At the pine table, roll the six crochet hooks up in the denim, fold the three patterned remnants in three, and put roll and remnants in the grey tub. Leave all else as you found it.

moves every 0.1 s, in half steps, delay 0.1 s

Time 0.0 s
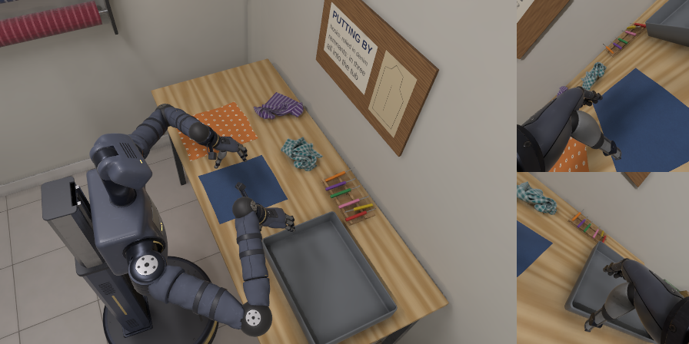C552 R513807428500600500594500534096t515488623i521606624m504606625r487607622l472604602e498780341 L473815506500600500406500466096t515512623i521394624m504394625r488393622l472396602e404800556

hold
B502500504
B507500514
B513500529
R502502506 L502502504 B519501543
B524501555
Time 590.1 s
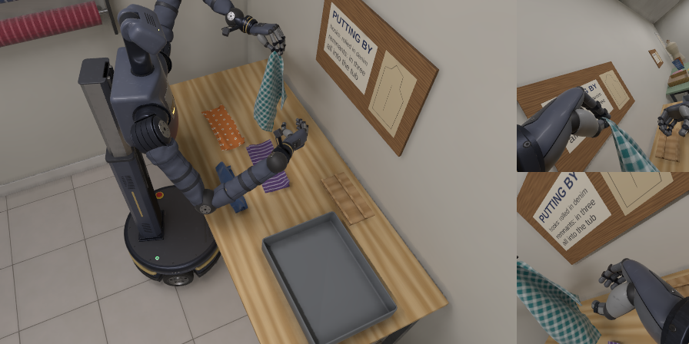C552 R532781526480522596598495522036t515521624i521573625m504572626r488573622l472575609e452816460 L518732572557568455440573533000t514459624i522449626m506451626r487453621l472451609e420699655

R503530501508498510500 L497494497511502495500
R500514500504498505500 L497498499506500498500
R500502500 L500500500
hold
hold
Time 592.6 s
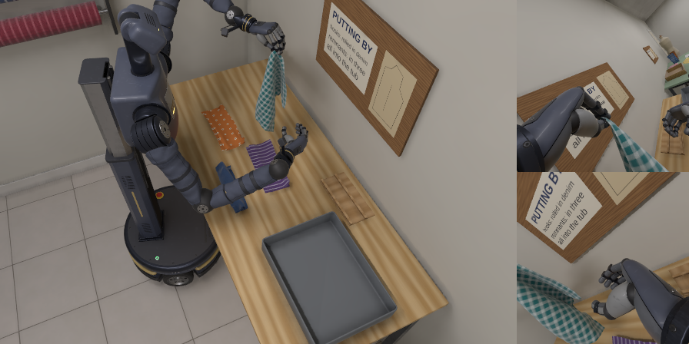C552 R532786526477515596597500523036t515521624i521573625m504572626r488573622l472575609e450818462 L518732572559570459442572539000t514459624i522449626m506451626r487453621l472451609e419695653

hold
hold
hold
hold
hold
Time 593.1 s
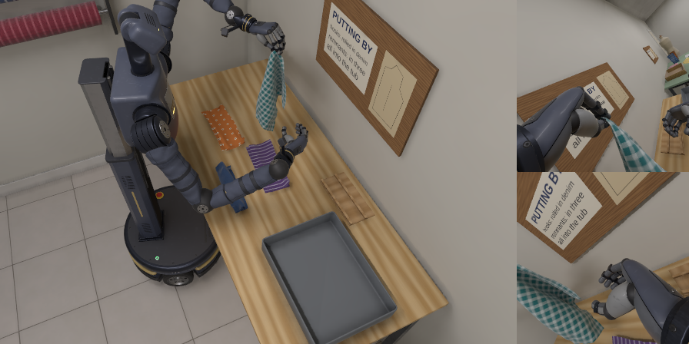C552 R532786526477515596597500523036t515521624i521573625m504572626r488573622l472575609e450818462 L518732572559570459442572539000t514459624i522449626m506451626r487453621l472451609e419695653

hold
hold
hold
hold
hold
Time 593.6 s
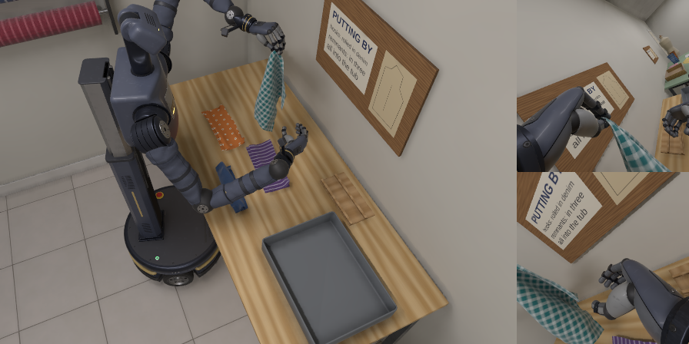C552 R532786526477515596597500523036t515521624i521573625m504572626r488573622l472575609e450818462 L518732572559570459442572539000t514459624i522449626m506451626r487453621l472451609e419695653

hold
hold
hold
hold
hold
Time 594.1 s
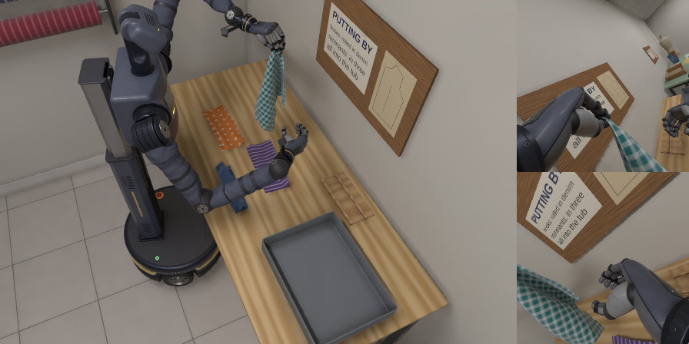C552 R532786526477515596597500523036t515521624i521573625m504572626r488573622l472575609e450818462 L518732572559570459442572539000t514459624i522449626m506451626r487453621l472451609e419695653

hold
hold
hold
hold
R500502515501500502500t500503499m500499499r500499500l500499500
R499506533503500503500t500507499i500498500m500498499
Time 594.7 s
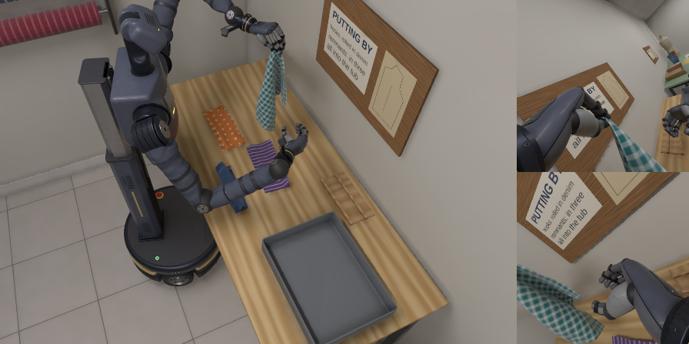C552 R532786526477515596597500523036t515521624i521573625m504572626r488573622l472575609e450818462 L518732572559570459442572539000t514459624i522449626m506451626r487453621l472451609e419695653

R497510551507498506500t500502500i500500501m500499500
R495514561508498508500t500504500i500498500m500499500e499502513
R496512562508498508500t500497501i500499500m500501500e503498501
R496510558508498508500e506496498
R496508552508498508500e503500507
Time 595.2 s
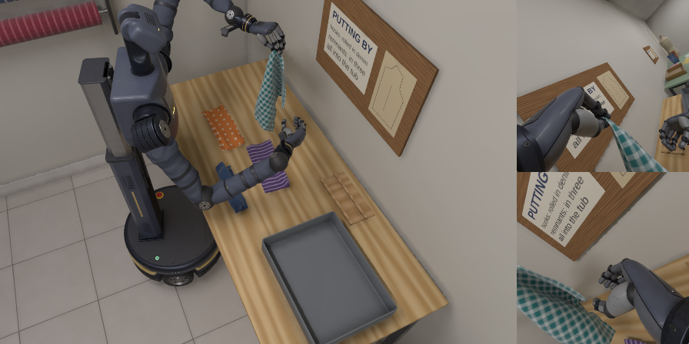C552 R531788539475508596597504525030t515526624i521571625m504571625r488572622l472574609e450818466 L518732572559570459442572539000t514459624i522449626m506451626r487453621l472451609e419695653

R493508546508500508500e503500507
R494506542505500507500e504498500
R491502536e505498502
R492500532503500501500e506496498
R491500530e508494492
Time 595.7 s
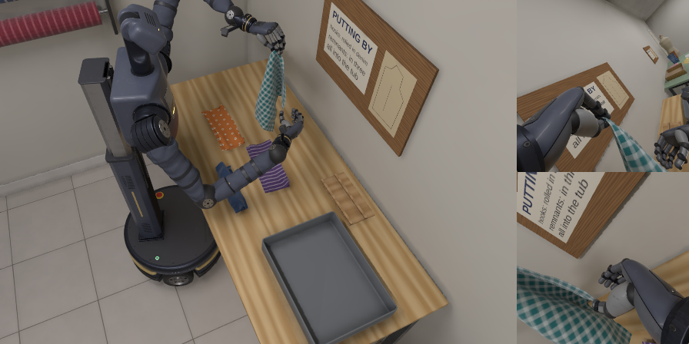C552 R530790551474502596596508526034t515523625i521571625m504572625r488572622l472574609e451818467 L518732572559570459442572539000t514459624i522449626m506451626r487453621l472451609e419695653

R494502526500500500500e507496497
R493500525
R493500520
R494500518
R496500512
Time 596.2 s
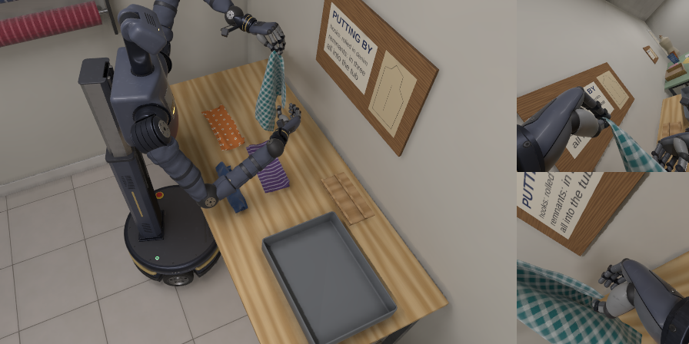C552 R528790559474501596596508526034t515523625i521571625m504572625r488572622l472574609e452817467 L518732572559570459442572539000t514459624i522449626m506451626r487453621l472451609e419695653

R497500508
hold
hold
hold
R497500497t500506500i500495500m500496500r500495500l500495500
R492500497
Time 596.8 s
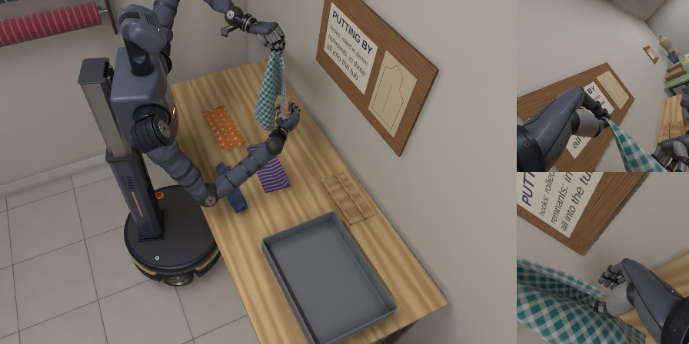C552 R527790561474501596596508526034t515523625i521571625m504572625r488572622l472574609e452817468 L518732572559570459443572539000t514459624i522449626m506451626r487453621l472451609e419695653

Rt500506500i500495500m500496500r500495500l500495500
R498498501t500505500i500495500m500496500r500495500l500495500
Rt500505500i500495500m500496500r500495500l500494500
Rt500505500i500495500m500496500r500495500l500494500
Rt500505500i500495500m500495500r500495500l500494500
